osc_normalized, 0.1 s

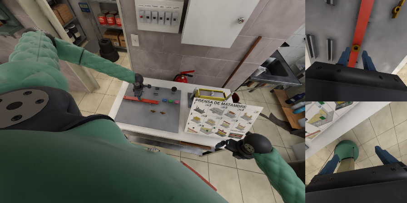R 411 -303 162, 0 0 -100, 0 -100 0, 110. L 544 389 79, 0 0 -100, -95 -30 0, 38. Base. Head 29 57. Camera 120 34 856, 47 26 -84, 48 -88 0

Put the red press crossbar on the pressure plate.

[0.000, 0.000, 0.000, 0.000, 0.000, 0.000, -1.00, 0.000, -0.001, -0.035, 0.000, 0.000, 0.000, 0.12, 0.000, 0.000, 0.000, 0.000, 0.000]
